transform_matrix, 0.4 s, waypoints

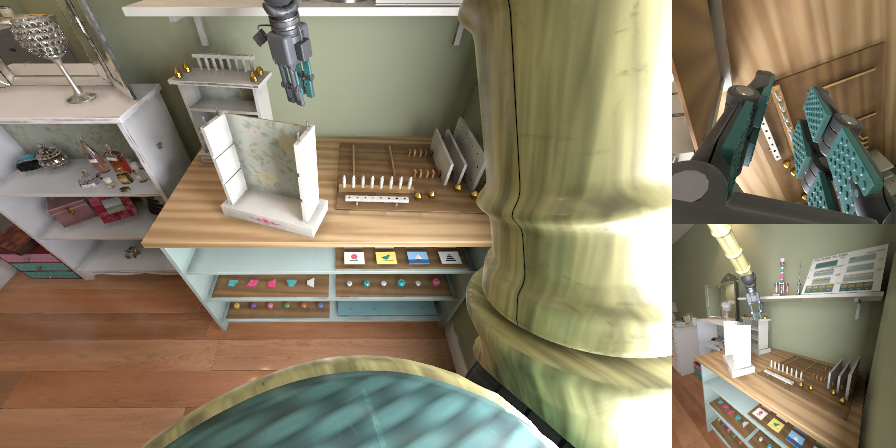R 822 -251 341, 15 -17 -98, 48 -85 22, 28. Base. Camera 123 -34 615, 63 -29 -73, -42 -91 0
matrix: 0.863 0.483 0.148 0.822 0.503 -0.848 -0.165 -0.251 0.045 0.217 -0.975 0.341; gripper: 0.028
base: 0.000 0.000 0.000

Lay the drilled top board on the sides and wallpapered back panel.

matrix: 0.935 0.116 0.335 0.782 0.248 -0.888 -0.387 -0.385 0.252 0.445 -0.859 0.296
